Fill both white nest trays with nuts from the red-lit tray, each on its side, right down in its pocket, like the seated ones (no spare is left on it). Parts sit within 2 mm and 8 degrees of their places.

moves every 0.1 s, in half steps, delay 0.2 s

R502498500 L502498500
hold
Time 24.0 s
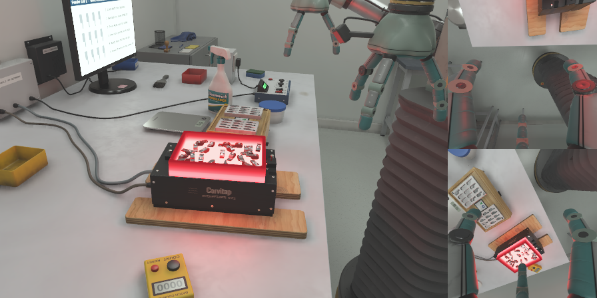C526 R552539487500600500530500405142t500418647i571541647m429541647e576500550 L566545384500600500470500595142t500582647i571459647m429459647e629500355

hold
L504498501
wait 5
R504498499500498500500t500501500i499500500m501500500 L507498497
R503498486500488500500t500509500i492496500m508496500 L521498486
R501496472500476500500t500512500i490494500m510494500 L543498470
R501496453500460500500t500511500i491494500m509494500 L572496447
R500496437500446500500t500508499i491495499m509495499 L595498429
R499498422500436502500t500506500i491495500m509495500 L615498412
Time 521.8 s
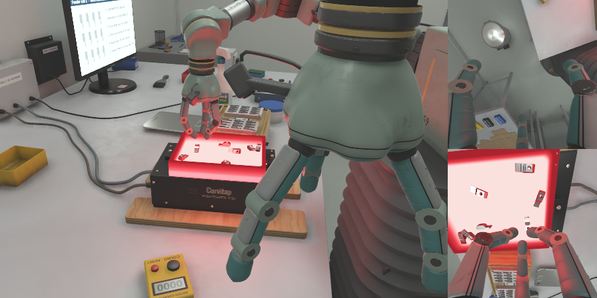C526 R487584445500600500426500568018t500483646i515509647m485509647e539506489 L521545304500600500504500600142t500582647i571459647m429459647e576507265

R567496493498620500500e518488524
R567498493500622500500
R562500494500612500500
R556502495500600500500
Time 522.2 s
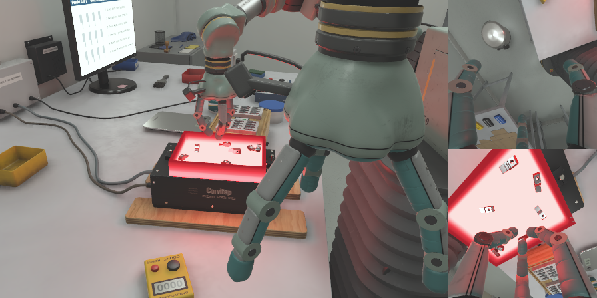C526 R496583443500600500477500597018t500483646i515509647m485509647e543503492 L521545304500600500504500600142t500582647i571459647m429459647e576507265

R546504495500580500500
R533506496500562500500
R523508498500540500500
R514508501500524500500
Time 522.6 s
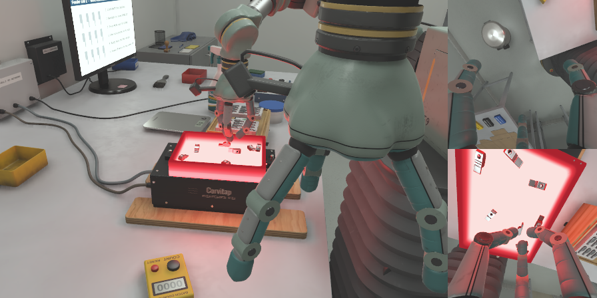C526 R506584442500600500534500594018t500483646i515509647m485509647e545502496 L521545304500600500504500600142t500582647i571459647m429459647e576507265

hold
hold
hold
hold
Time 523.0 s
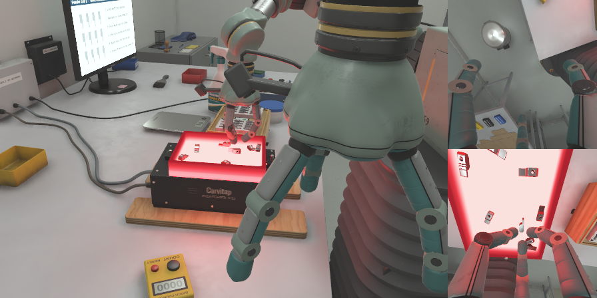C526 R508585441500600500551500586018t500483646i515509647m485509647e545503497 L521545304500600500504500600142t500582647i571459647m429459647e576507265

R502510500498502500500
R502522498498504500500
R502528498
R502526500
R502518500
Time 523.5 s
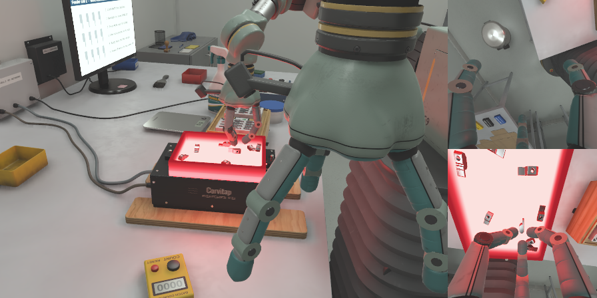C526 R508587441500600500552500585018t500483646i515509647m485509647e545504497 L521545304500600500505500600142t500582647i571459647m429459647e576507265

R502510502t500504500i496498500m504497500
R504504503i496497500m505497500
Rt500504500i495497500m505497500
Rt500504500i495497499m506497499
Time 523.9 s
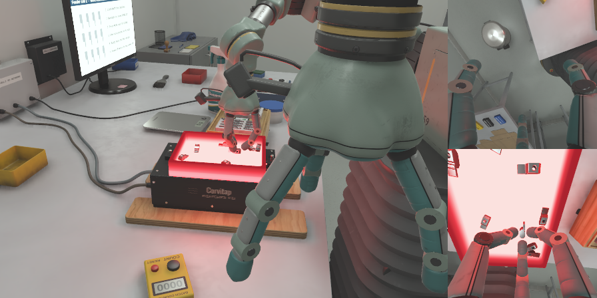C526 R508591441500600500553500585017t500484646i514508647m486508647e544506497 L521545304500600500504500600142t500582647i571459647m429459647e576507265

Rt500504500i495497499m505497499
Rt500504500i495497500m505497500
Rt500505500m502499500
Rt500505500i501500500m500501500
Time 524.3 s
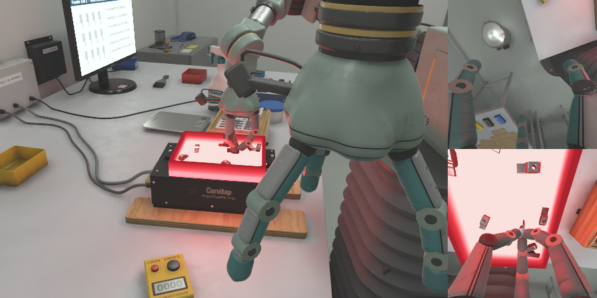C526 R508591441500600500553500585004t500489646i508505646m492505647e544506497 L521545304500600500504500600142t500582647i571459647m429459647e576507265

Ri498499499m502499499
Rt500504497i493496496m508496496
Rt500507495i487492493m513492493
Rt500510494i484490490m515490490
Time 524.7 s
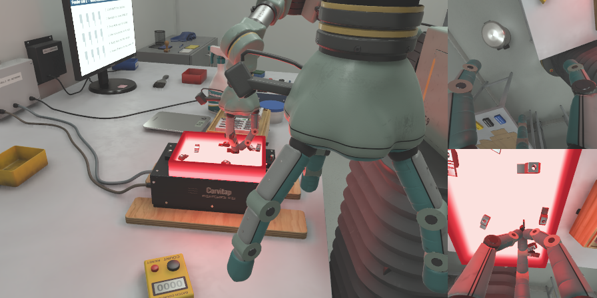C526 R508591441500600500553500585001t500493647i508505647m493505647e544506497 L521545304500600500504500600142t500582647i571459647m429459647e576507265

Rt500510494
hold
hold
hold
hold
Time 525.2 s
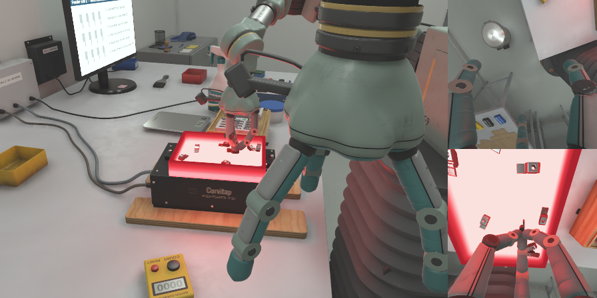C526 R508591441500600500553500585000t500492647i507505647m494503647e544506497 L521545304500600500505500600142t500582647i571459647m429459647e576507265

hold
R502500500
R502492500
R502484500
R502470500t500509495i487492491m512493492
R504462503t500507496i489493493m510495494
R504462503
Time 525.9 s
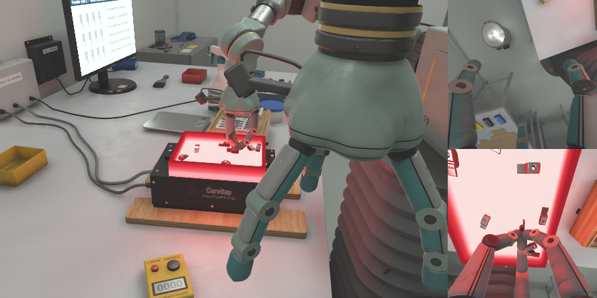C526 R508590441500600500553500585000t500492646i507505647m494503646e544506497 L521545304500600500504500600142t500582647i571459647m429459647e576507265

R502468502
R502478502
R502484500
hold
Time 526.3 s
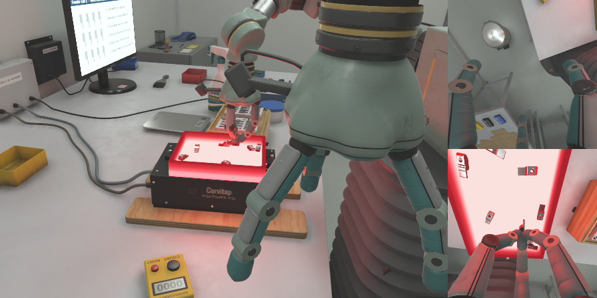C526 R508585441500600500553500585000t500492646i507505647m494503646e546503497 L521545304500600500504500600142t500582647i571459647m429459647e576507265

hold
hold
hold
R499494514500518500500
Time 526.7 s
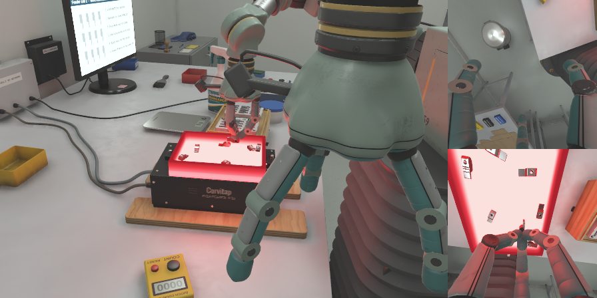C526 R508583441500600500553500585000t500492646i507505647m494503646e546502497 L521545304500600500504500600142t500582647i571459647m429459647e576507265

R497492526500538500500
R494492544500566500500
R493494556500586502500
R491498566500604502500e522504535
R488498573500616502500
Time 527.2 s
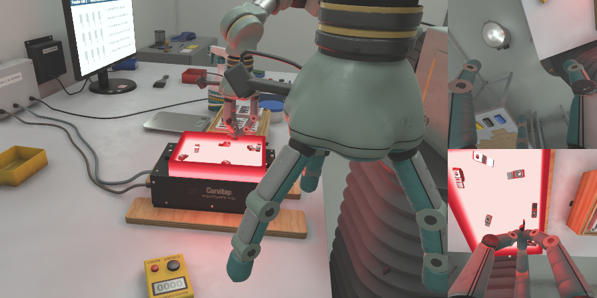C526 R508582444500600500567500575000t500492646i507505647m494503646e547502499 L521545304500600500504500600142t500582647i571459647m429459647e576507265

R487500575500622500500t500509495i487492491m512494492
R487502577500624500500t500510495i486491491m514493492
R487504577500624500500t500511494i485491490m514492491
R487504579500624500500
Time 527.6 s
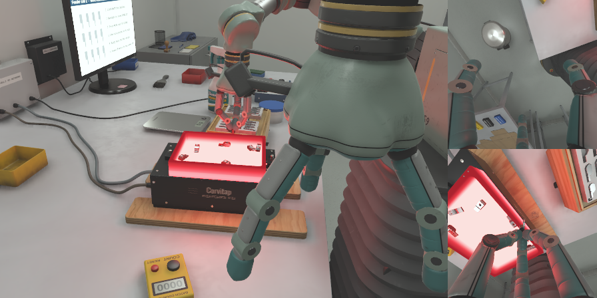C526 R506582455499600500597501523000t500492646i507505647m494503646e552503505 L521545304500600500504500600142t500582647i571459647m429459647e576507265

R487506579500624502500
R489508577498624502500
R489508577498626502500e521518529
R489510577498626500500e519528530
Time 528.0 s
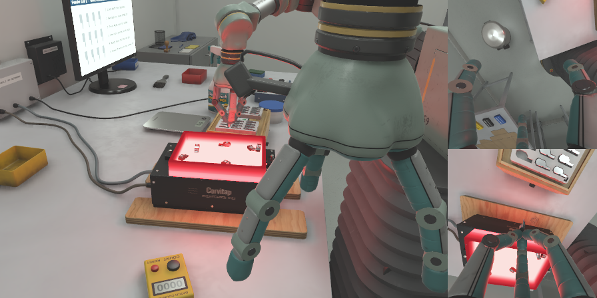C526 R503583467499600500589501455000t500492646i507505647m494503647e556506512 L521545304500600500504500600142t500582647i571459647m429459647e576507265

R487512577498626500500e517536530
R487514577498624500500
R487518577498624500500
R487522575498622500500
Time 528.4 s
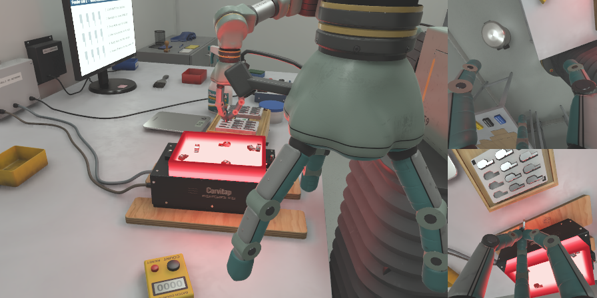C526 R501585480499600499538500408000t500492646i507505647m494503647e560510518 L521545304500600500504500600142t500582647i571459647m429459647e576507265

R489526569500614500500
R490526561500600502500
R493530547500580502500
R495530536500560502500t500509495i487492491m512494492
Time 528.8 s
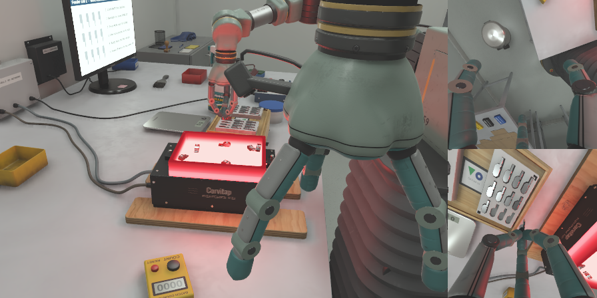C526 R499589492498600499471499404000t500492646i507505647m494503647e563515522 L521545305500600500505500600142t500582647i571459647m429459647e576507265

R500526522500536500500t500508496i489493493m510495494
R500518512500520500500
hold
hold
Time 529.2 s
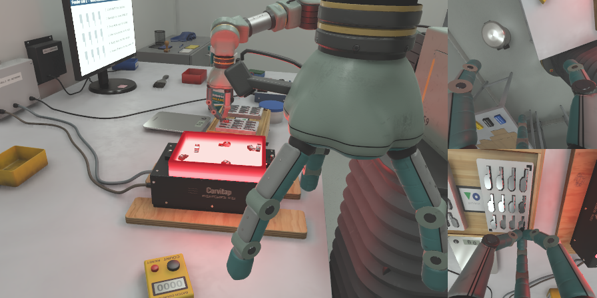C526 R497594499498600500437498422000t500492646i507505647m494503647e564519524 L521545305500600500504500600142t500582647i571459647m429459647e576507265

hold
R504498501
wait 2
R502502500500498500500
R502504500
R502508498498496500500
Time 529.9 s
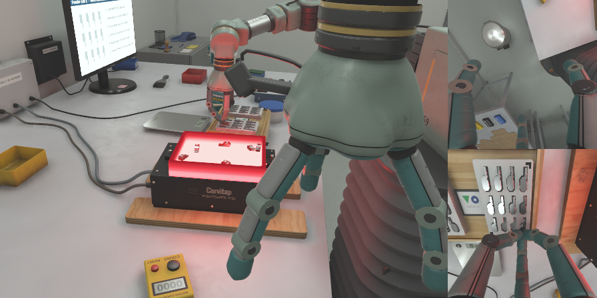C526 R498596500498600500434498425000t500491646i507505647m494503647e564520524 L521545305500600500504500600142t500582647i571459647m429459647e576507265

R502508498
R502508500
R502508500500500500500
R502506500
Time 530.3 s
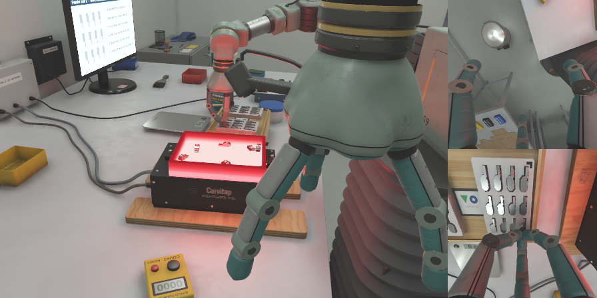C526 R498597499498600499436498423000t500491646i507505647m494503647e563521524 L521545305500600500504500600142t500582647i571459647m429459647e576507265

R502508500i488492492m511494493
Rt500510495i486491491m513493492
Rt500511494i485491490m514492491
hold
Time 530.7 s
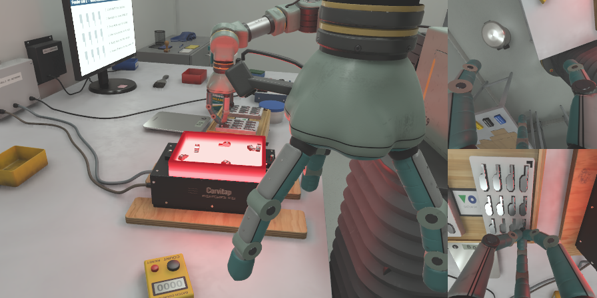C526 R497598499498600499436498423000t500492646i507505647m494503647e563521524 L521545304500600500504500600142t500582647i571459647m429459647e576507265

hold
R502500500
R502494500
R502488500
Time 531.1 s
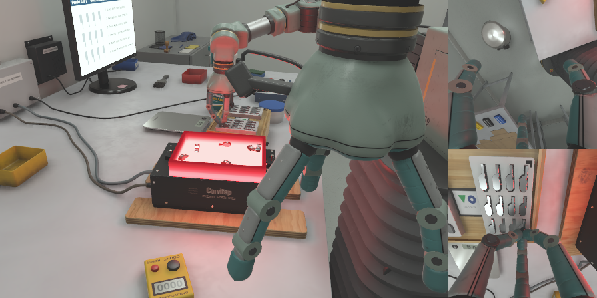C526 R497598499498600499436498423000t500492646i507505647m495503647e563521524 L521545304500600500505500600142t500582647i571459647m429459647e576507265

R504484501
R504484501t500507497i489493494m510495494
hold
Ri489493493
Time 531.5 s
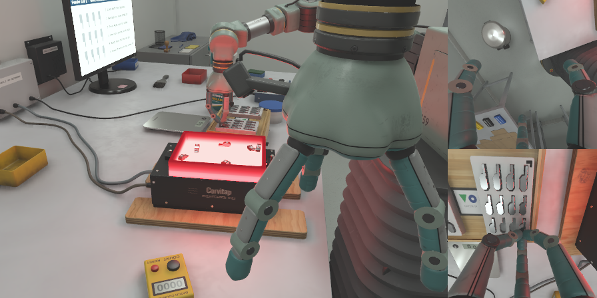C526 R497597499498600499436498423000t500492646i507505647m494503647e563521524 L521545305500600500505500600142t500582647i571459647m429459647e576507265

hold
hold
Rt500508496
hold
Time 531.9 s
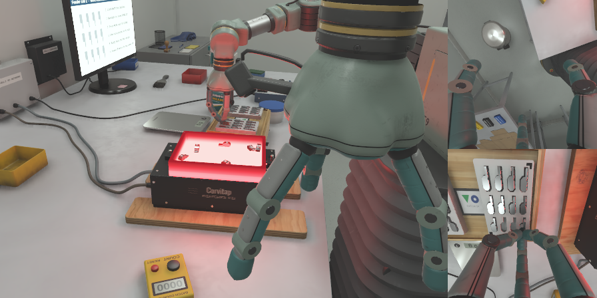C526 R498596499498600499436498423000t500491647i506505647m494503647e563520524 L521545305500600500504500600142t500582647i571459647m429459647e576507265

R502496498
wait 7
R502500498501492504500
R503504496500484508500
R502506498500484508500
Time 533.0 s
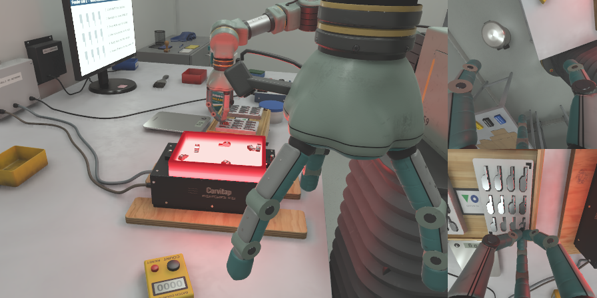C526 R497596499498600499436498423000t500491647i506505647m494503647e563520524 L521545305500600500504500600142t500582647i571459647m429459647e576507265

R502508498
R502508500
R502510498
R502508500
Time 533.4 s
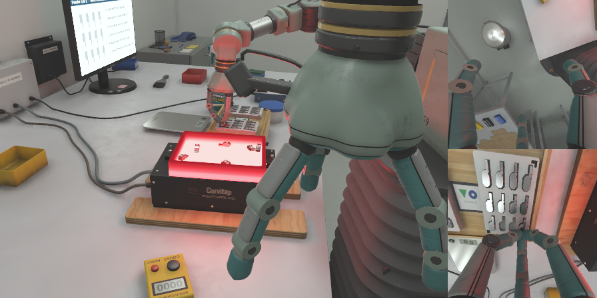C526 R497597499494600499442496419000t500491647i506505647m494503647e565521525 L521545305500600500504500600142t500582647i571459647m429459647e576507265

hold
hold
hold
hold
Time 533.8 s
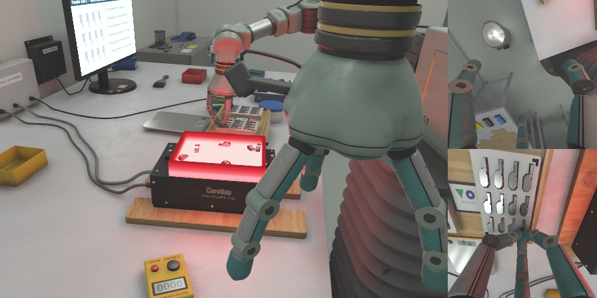C526 R497599499494600499442496419000t500491647i506505647m494503647e564522525 L521545305500600500504500600142t500582647i571459647m429459647e576507265

R502498498t500505497i493495495m506497496
Rt500499499i500499498m499501499
Rt500495500i505502499m494504500
Rt500495500i506502500m494504500
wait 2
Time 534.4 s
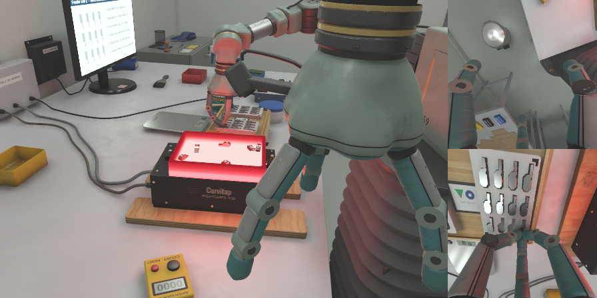C526 R497599499494600499442496419002t500490646i507504646m492504646e564522525 L521545305500600500504500600142t500582647i571459647m429459647e576507265

Ri501501500
Rt500497500i503502500m497502500
R502494500
R502490500
R504480501
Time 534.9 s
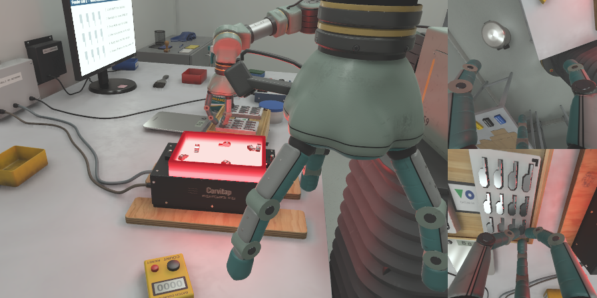C526 R497599499494600499442496419012t500486646i513507647m488507646e564522525 L521545305500600500504500600142t500582647i571459647m429459647e576507265

R501472496t500496500i504502500m496502500e492482490
R488470467501506496500t500494500i505503500m495503500
R472472437502512492500t500494500
R466478426502516490500
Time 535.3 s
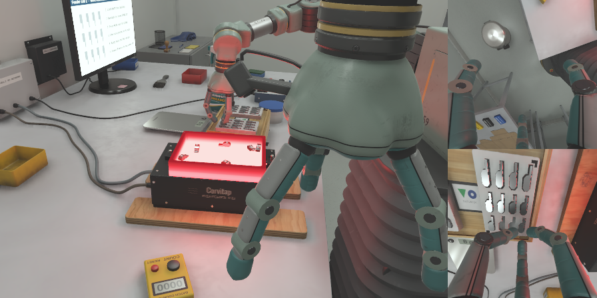C526 R497596499494600499442496419019t500483646i515509647m485509646e565521525 L521545305500600500504500600142t500582647i571459647m429459647e576507265

R470484433500514492500
R481488453499510496500
R489492471498506498500
R496494487
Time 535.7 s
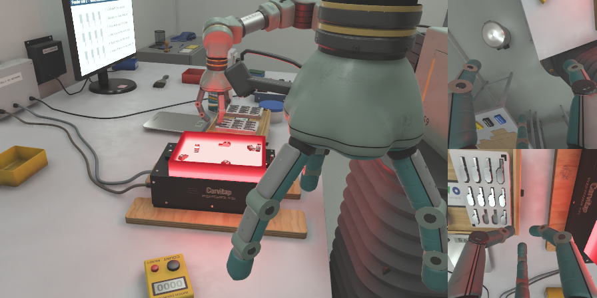C526 R492593489499600500436499423029t500477646i520511647m481511646e556518517 L521545304500600500504500600142t500582647i571459647m429459647e576507265

hold
hold
hold
R499486494502484502500t500504500i496498500m503498500
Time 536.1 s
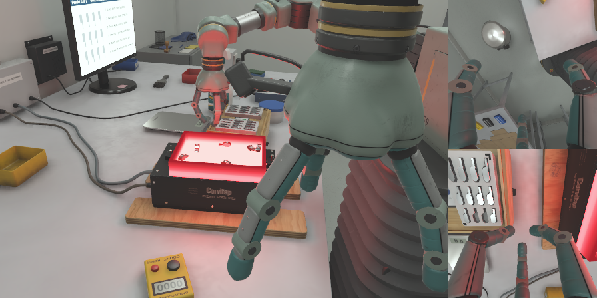C526 R491592485500600499434500425029t500477646i520511647m480511646e554517514 L521545305500600500504500600142t500582647i571459647m429459647e576507265

R499474485501464504500i495498500m504498500
R497468473503438507500t500505500
R495468464502416509500t500501500i497499499
R494472456504398511500t500505498i493496497m506496497
R491476451506386511500t500501499i497498499m502499499
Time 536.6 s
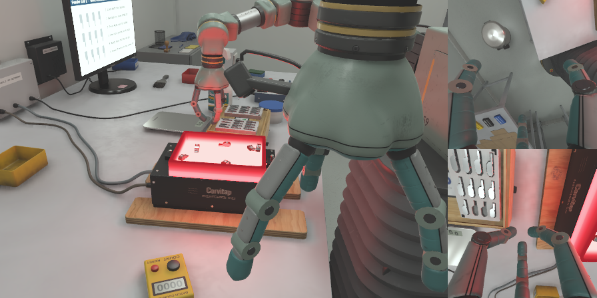C526 R490589483498600500447499415022t500481646i516509647m483509646e554515514 L521545305500600500504500600142t500582647i571459647m429459647e576507265

R492480447508378512500t500505498i493496497m506496497
R490482447512376513500t500507497i491494495m509495495
R492484447514376513500t500509496i490494494m510494494e485480475
R492486447516376511500t500497502i507504503m495503503
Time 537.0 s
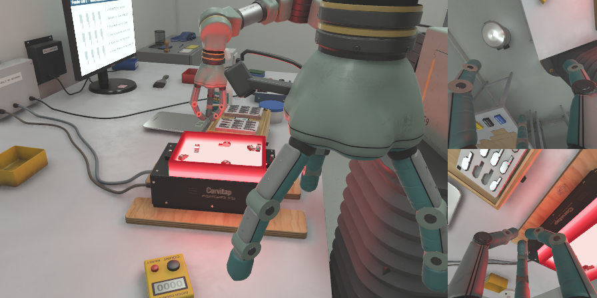C526 R488586476492600500505501400013t500484645i511507645m487507645e552513512 L521545304500600500504500600142t500582647i571459647m429459647e576507265

R492488447518376512500
R492488449520378512500
R492490449522378512500i504502502
R490490449522378511500t500499501
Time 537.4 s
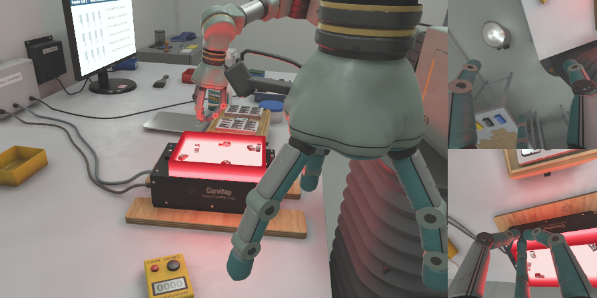C526 R486584467485599501568511427011t500486645i511506645m488506645e550509508 L521545304500600500504500600142t500582647i571459647m429459647e576507265

R492494447526378511500
R492494447528378512500
R492496447530378512500
R492496449530382512500e483484462
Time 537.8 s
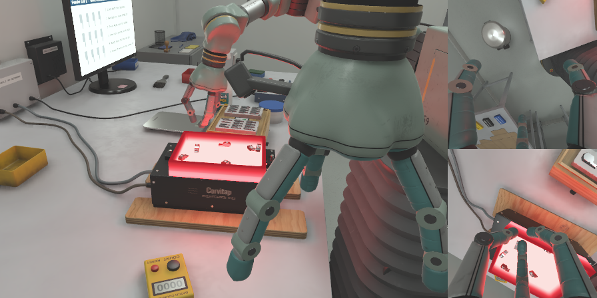C526 R484582459479598501597521489018t500483647i515508647m485508646e548507504 L521545304500600500504500600142t500582647i571459647m429459647e576507265

R491498453531392510500
R494500460529404510500
R496502469523424507500
R498504477517442505500
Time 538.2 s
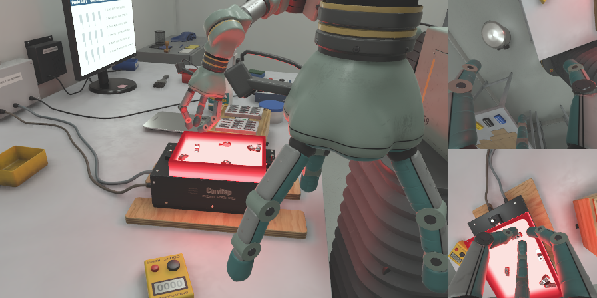C526 R482582450472596501581523554018t500483647i515508647m485508646e546504498 L521545304500600500505500600142t500582647i571459647m429459647e576507265

R499504485511462504500
R500504492507478504500
hold
hold
